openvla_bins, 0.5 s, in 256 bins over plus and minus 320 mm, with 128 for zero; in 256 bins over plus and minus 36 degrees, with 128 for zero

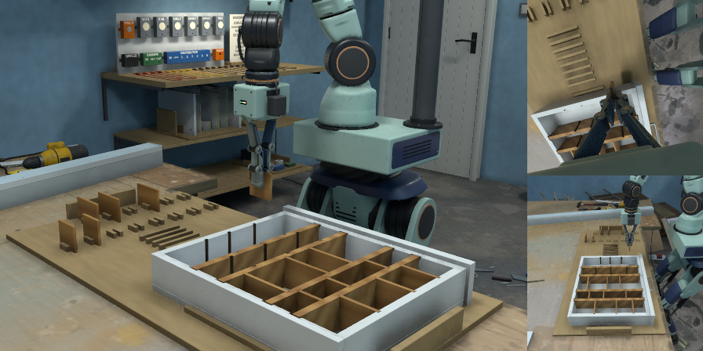R -6 2 1237, -1 96 28, 71 -19 68, 5. Base. Camera 1268, 1 -96 -26

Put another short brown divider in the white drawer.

158 139 92 128 128 128 0 128 128 128
